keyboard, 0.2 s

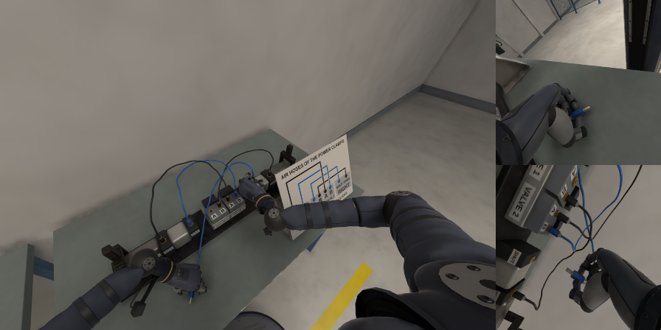R 20 545 469, 20 18 96, -98 2 20, 2, tips 20 34 106, 18 58 107, 6 45 63, -10 43 56, -22 42 51. L -186 749 124, 1 99 -14, -100 1 -2, 6, tips 17 -31 106, 18 -59 108, 7 -44 74, -10 -40 66, -21 -39 60. Base. Camera 745, 0 71 70, 100 0 0

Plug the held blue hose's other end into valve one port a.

R> a2 r1 x2 L> r1 x6 thumb 1 -6 -3 index 1 6 -4 middle 1 0 -2 ring 0 0 -2 little 1 0 -3
